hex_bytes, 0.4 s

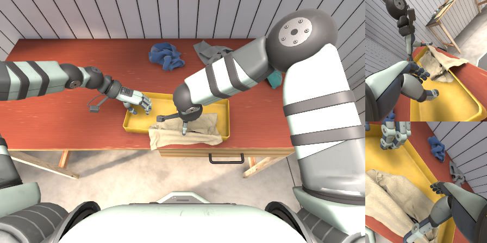R 8 592 318, -2 99 -17, 5 17 98, 81, tips 12 -26 93, 17 105 94, 4 105 95, -10 106 92. L -158 575 345, 18 98 -9, -98 18 3, 36, tips 13 -15 104, 17 -64 105, 4 -64 105, -11 -64 102. Base. Head 0 62. Camera 1515, 0 88 47, 100 0 0

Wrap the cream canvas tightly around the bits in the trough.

80080A82E8008008000008008008008008008008008008008008008008057FA8018008008008C6800800800800800800800800800800800800800800800800800
